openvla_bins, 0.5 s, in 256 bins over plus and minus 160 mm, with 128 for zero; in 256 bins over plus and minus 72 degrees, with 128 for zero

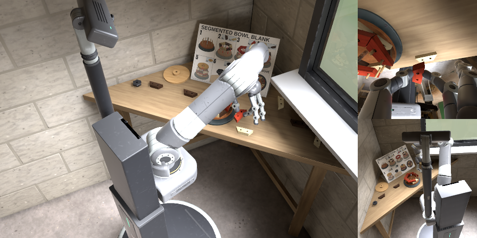R 289 -38 1679, -16 87 47, 79 40 -47, 20, tips 0 -21 175, 30 99 175, 0 22 177, -30 94 176. Base. Camera 1355, -6 -66 -75

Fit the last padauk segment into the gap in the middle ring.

80 100 139 131 165 171 8 128 128 128 128 128 128 128 128 128 128 128 128 128 128 128
